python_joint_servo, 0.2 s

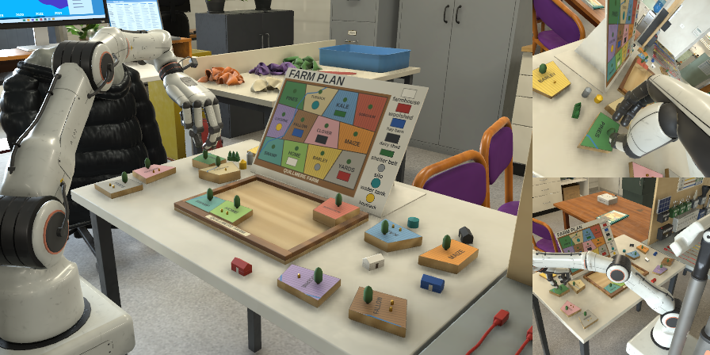R joints -36 44 52 -86 136 69, 641 254 875, 0 -9 -100, 5 -99 9, 23, tips 21 44 177, 34 88 178, 9 89 178, -14 57 94, -30 56 84. Torso joints 315. Base. Camera -195 -837 1284, 66 67 -35, 71 -70 -1
arm.servo_j([-0.634, 0.769, 0.914, -1.508, 2.373, 1.204])
arm.gripper.move(0.023)
arm.move_thumb(0.021, 0.044, 0.177)
arm.move_index(0.034, 0.088, 0.178)
arm.move_middle(0.009, 0.089, 0.178)
arm.move_ring(-0.014, 0.057, 0.094)
arm.move_little(-0.030, 0.056, 0.084)
torso.move(0.315)
base.move(0.000, 0.000, 0.000)

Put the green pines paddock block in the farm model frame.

arm.servo_j([-0.633, 0.774, 0.958, -1.451, 2.302, 1.281])
arm.move_thumb(0.022, 0.044, 0.177)
arm.move_middle(0.009, 0.090, 0.178)
